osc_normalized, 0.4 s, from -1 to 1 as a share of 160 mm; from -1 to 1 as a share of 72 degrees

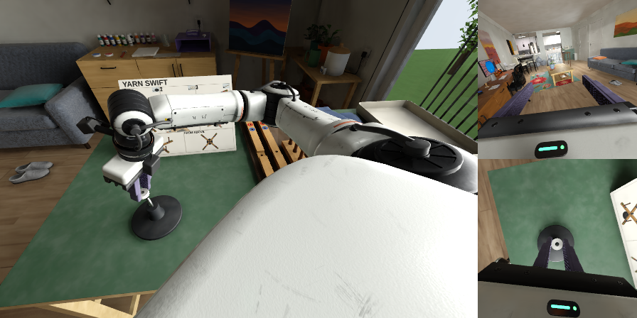R 502 -164 132, 31 11 -94, 32 -95 0, 28. L 2 657 388, 90 42 -7, 42 -91 0, 128. Base. Head -55 44. Camera 117 -67 538, 41 -59 -69, -82 -57 0

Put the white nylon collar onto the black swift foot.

[-0.026, -0.011, -0.043, 0.000, 0.000, 0.000, 0.99, 0.000, 0.000, 0.000, 0.000, 0.000, 0.000, -1.00, 0.000, 0.000, 0.000, 0.000, 0.000]
